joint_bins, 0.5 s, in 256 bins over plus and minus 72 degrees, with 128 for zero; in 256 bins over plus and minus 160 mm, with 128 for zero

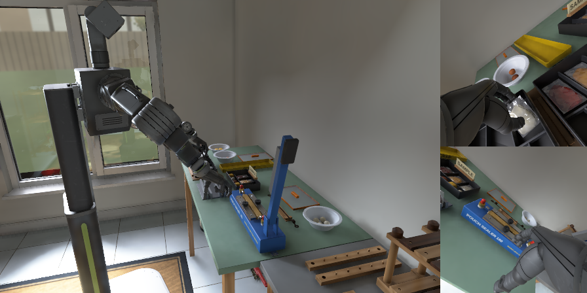R joints 17 87 -66 131 6 -55 100, 344 -359 142, 0 0 -100, 94 -34 0, 74, tips 13 -4 105, 20 83 106, 6 83 105, -9 34 55, -18 33 50. L joints 34 31 -35 54 57 -43 -12, 604 299 51, -6 -10 -99, -98 21 4, 22, tips 13 -22 104, 20 -57 106, 5 -57 105, -8 -34 55, -18 -33 50. Torso joints 865. Base. Camera -105 -1188 652, 47 83 -32, 87 -50 -2

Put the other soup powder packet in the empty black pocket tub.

128 128 128 128 128 128 128 236 128 128 128 128 128 128 128 128 128 128 128 128 128 128 128 129 128 128 129 128 126 129 69 128 128 128 128 128 128 128 128 128 128 128 128 128 128 128 128 128 128 128
